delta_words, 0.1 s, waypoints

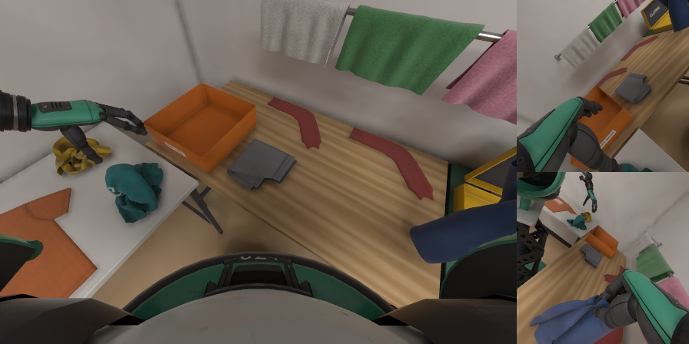R 505 221 137, -8 100 4, -83 -9 55, 0, tips 17 34 125, 19 50 125, 4 47 125, -12 47 121, -28 49 109. L -332 311 281, 13 99 12, -75 17 -64, 96, tips 15 12 123, 21 -105 124, 4 -106 125, -13 -107 122, -28 -104 102. Base. Head 0 54. Camera 573, 0 84 54, 100 0 0

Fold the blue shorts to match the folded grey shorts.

R right 9 down 3 near 5 tipaway 0t500523491i500485494m500494497r500500500l500500500 L away 1t500500500i500499500m500499500r500500500l500500500 B500500500 E502500
